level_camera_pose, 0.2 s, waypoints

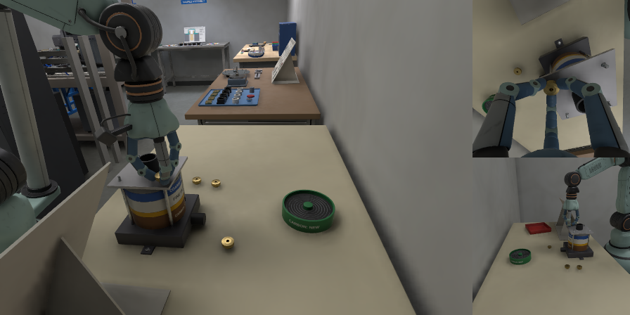R -158 263 438, -1 100 0, -49 0 87, 19, tips 0 -17 145, 15 9 145, -15 9 146. Base. Camera 431, -2 47 88, 100 5 0
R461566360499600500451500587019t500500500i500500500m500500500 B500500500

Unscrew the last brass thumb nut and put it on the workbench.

R461564359499600500471500596014t500499500i501500500m499500500
